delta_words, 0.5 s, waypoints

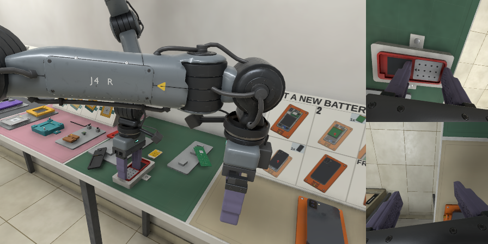R 107 290 313, -1 100 0, 26 0 97, 94. L -142 439 563, -3 100 -7, -46 -8 -88, 55. Base. Camera 470, 2 43 90, 100 -6 0

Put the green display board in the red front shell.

R right 0 L right 20 up 20 away 10 tipaway 1 ccw 10 tipleft 1 open 1 B500500500
